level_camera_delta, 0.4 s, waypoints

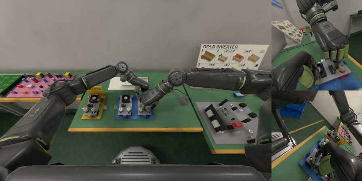R 71 446 243, 1 100 0, -97 1 -24, 13, tips 14 27 124, 15 67 125, 6 43 72, -10 40 62, -21 39 56. L 51 459 324, 14 90 -40, -99 13 -6, 0, tips 18 -38 106, 19 -56 108, 6 -44 74, -10 -40 66, -21 -39 60. Base. Head 0 50. Camera 500, 0 77 64, 100 0 0

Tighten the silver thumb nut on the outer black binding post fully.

R499500499500446501501t501500500i500500500m500500502r500500503l500500502 L500506500500500500501t497503503i500500500m500500500r500500500l500500500 B500500500
